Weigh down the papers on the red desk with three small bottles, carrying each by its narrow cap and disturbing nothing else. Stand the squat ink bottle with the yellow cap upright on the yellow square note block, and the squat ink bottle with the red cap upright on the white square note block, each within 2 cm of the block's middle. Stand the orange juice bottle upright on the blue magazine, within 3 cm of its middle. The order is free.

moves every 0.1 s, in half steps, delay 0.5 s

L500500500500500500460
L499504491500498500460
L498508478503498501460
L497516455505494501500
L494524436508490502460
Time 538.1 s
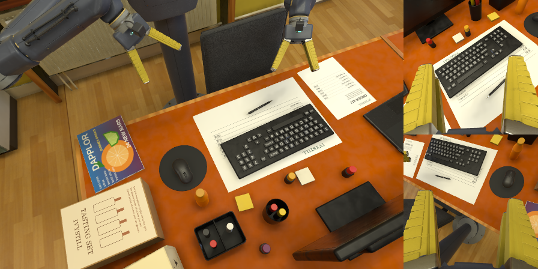C563 R459643384554580475428528436110e349620369 L569678401493558419401505513110e612654526

L491532419511488503460
L490534408513486502460e461574379
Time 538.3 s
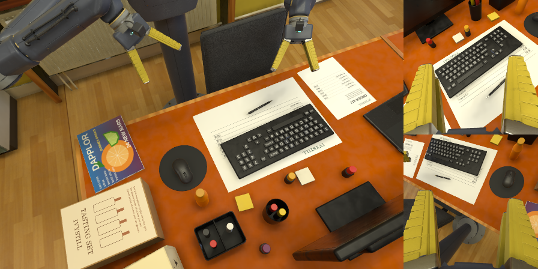C563 R459643384554580475428528436110e349620369 L569678400493558419401505512110e611655525

L489534404513484502468e454566376
L489536404513484502500e453550382
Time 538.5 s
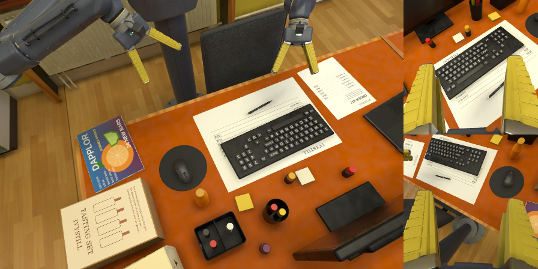C563 R459643384554580475428528436110e349620369 L569679398493559420401505512104e611657523

L490536406513484502500e451538387
L490536406513484502500e447530392
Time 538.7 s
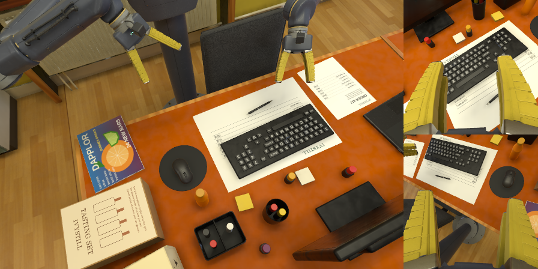C563 R459643384554580475428528436110e350620369 L568682390496562422400503508080e609664514

L490536406513484502500
L490538406513482502500
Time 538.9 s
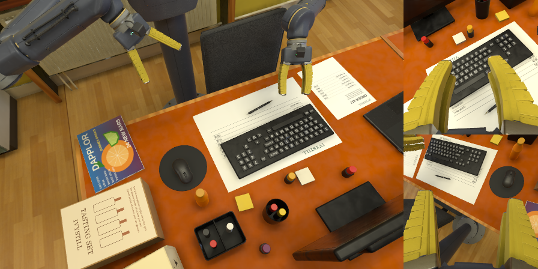C563 R459643384554580475428528436110e350620369 L567687377500566425400502502046e603675495

L493540406513482502500
L494544408513484502500
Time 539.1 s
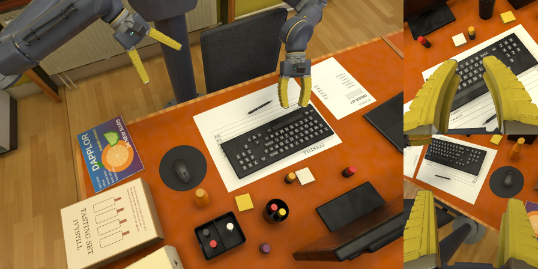C563 R459643384554580475428528436110e350620369 L566690369503569428400501497042e600678489

L496550411511484503500e435504415
L501556416511484503500e432502422
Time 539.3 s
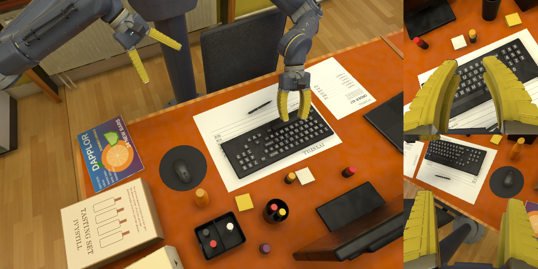C563 R459643384554580475428528436110e350620369 L565694359506573432400500492042e595681477

L504562425510486501500
L510566438507488500500
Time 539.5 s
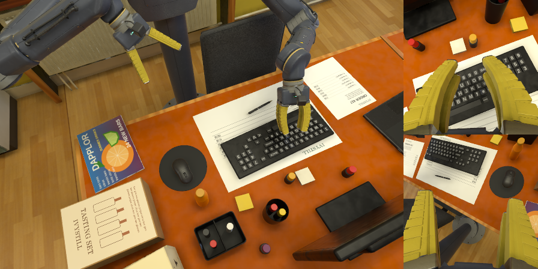C563 R459643384554580475428528436110e350620369 L564698349509576436401500486042e589682466

L510558454504492500500
L510542471
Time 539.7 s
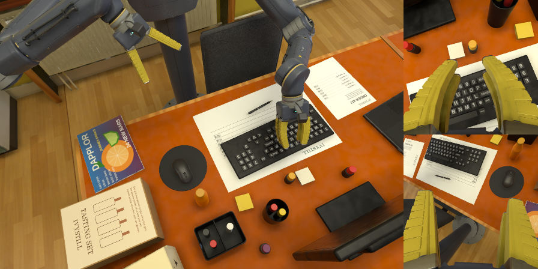C563 R459643384554580475428528436110e350620369 L564703339512579440402500480042e583682455

L508526486500498500500
L505514497
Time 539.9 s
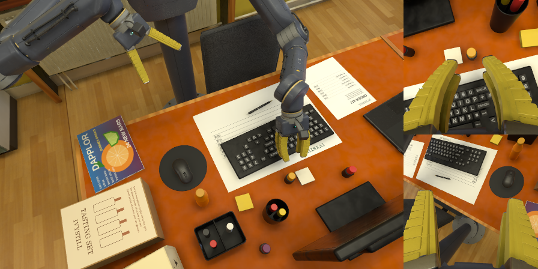C563 R459643384554580475428528436110e350620369 L564709330514582445403499475042e576682446

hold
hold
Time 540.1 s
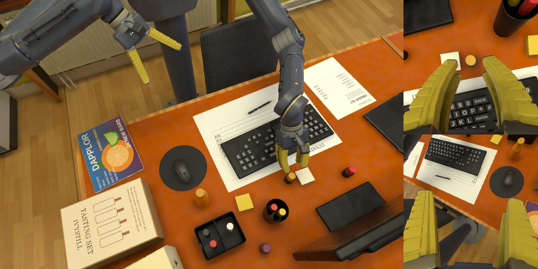C563 R459643384554580475428528436110e350620369 L565716324515584448404500472042e570681440

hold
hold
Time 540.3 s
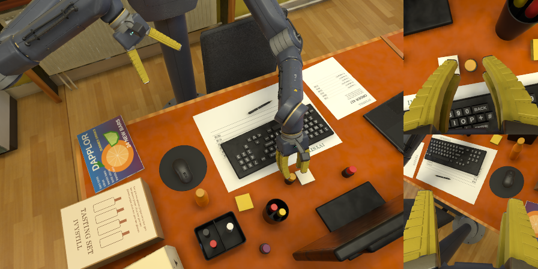C563 R459643384554580475428528436110e350620369 L566720321516584449404500471042e567681436

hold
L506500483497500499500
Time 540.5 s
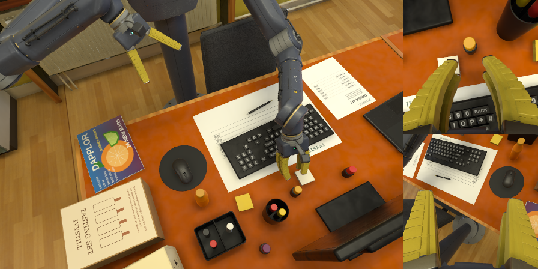C563 R459643384554580475428528436110e349620369 L566720321516584448404500471042e567681436

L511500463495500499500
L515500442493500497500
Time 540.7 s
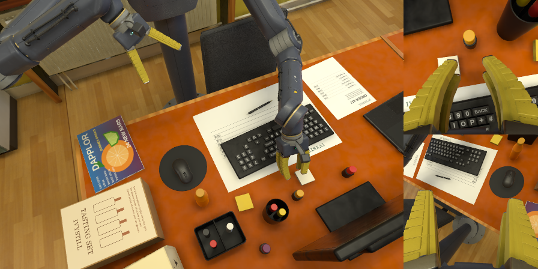C563 R459643384554580475428528436110e349620369 L566720321516584448404500470042e567681436

L518498429492500498500
L518498436492500498500
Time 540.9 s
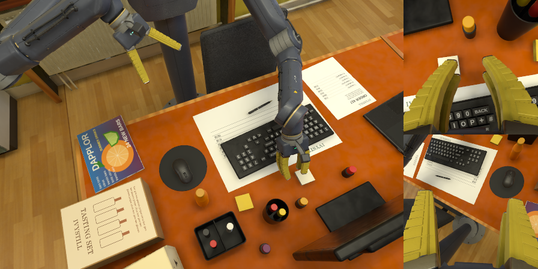C563 R459643384554580475428528436110e349620369 L566720321516584448404500470042e567681436

L513498455
L505498476
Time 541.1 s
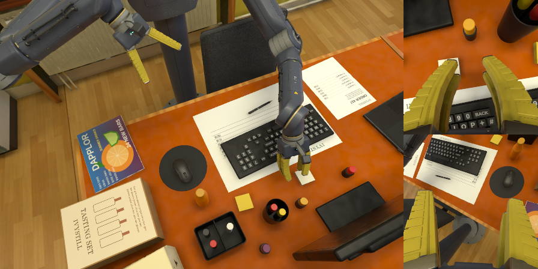C563 R459643384554580475428528436110e349620369 L567721318516583447404500470042e567680436

hold
L500500500
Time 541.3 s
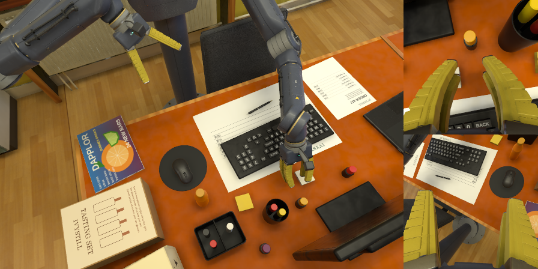C563 R459643384554580475428528436110e349620369 L569721312517582446404500471042e564678431

hold
L501500497
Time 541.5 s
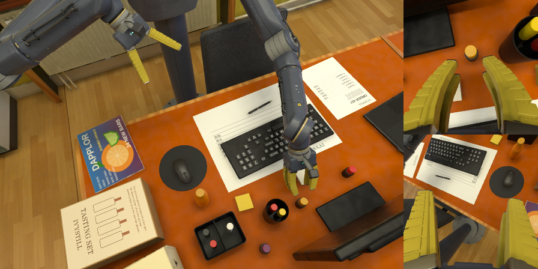C563 R459643384554580475428528436110e350620369 L570721305517581444404500470042e560673426

L502500492496500498500
L503500482492500498500
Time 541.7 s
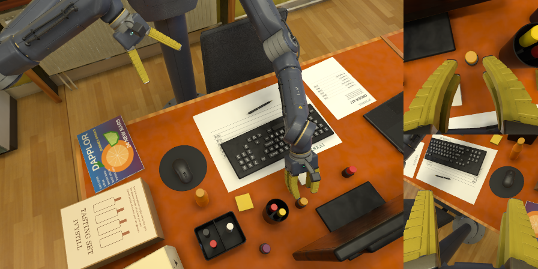C563 R459643384554580475428528436110e350620369 L571720303517581443404500470042e558671423

L507506473486500497500
L509510464484500496500
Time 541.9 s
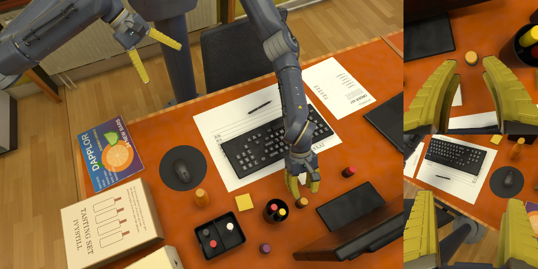C563 R459643384554580475428528436110e349620369 L571720303518580443404500470042e559671423

L509524469489500497500
L506532475495500499500
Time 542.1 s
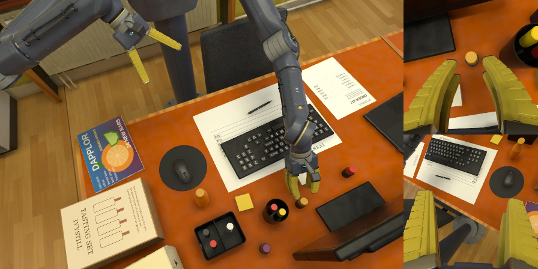C563 R459643384554580475428528436110e349620369 L571720303518580443404500470042e558671423

L504530484
L503522489499500498472
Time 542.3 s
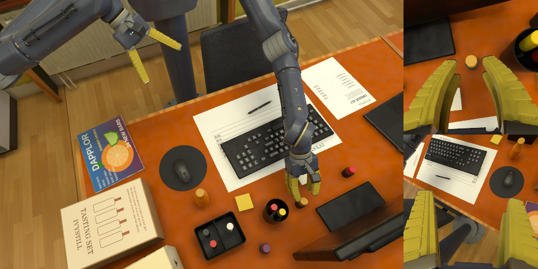C563 R459643384554580475428528436110e349620369 L572721301518578440404500471042e558671423

L504512495
L502508499
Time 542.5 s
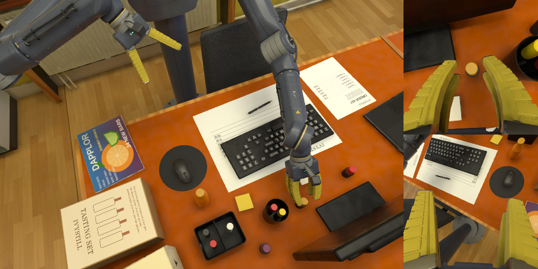C563 R459643384554580475428528436110e349620369 L573722297520574436404500471042e556670421

hold
hold
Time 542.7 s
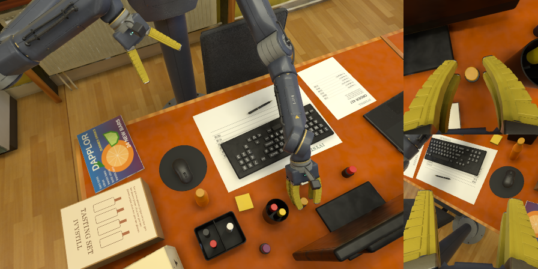C563 R459643384554580475428528436110e350620369 L573726295520574435404500471042e552668418

hold
hold
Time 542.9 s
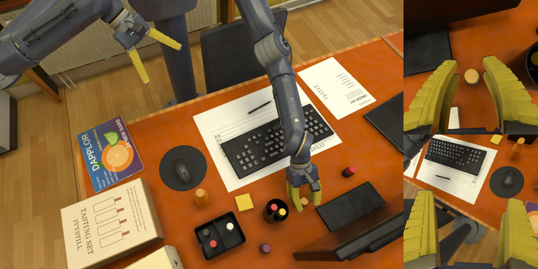C563 R459643384554580475428528436110e350620369 L574728294520573435404500471042e549667416

hold
hold
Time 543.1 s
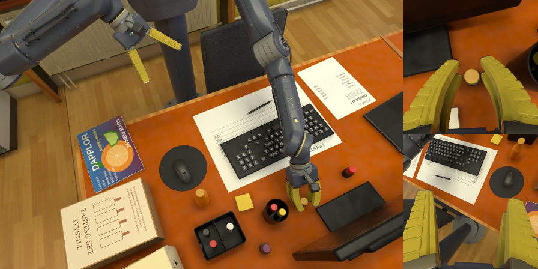C563 R459643384554580475428528436110e349620369 L574729294520573435404500471028e548666415

L500486500500500500492
L500466500
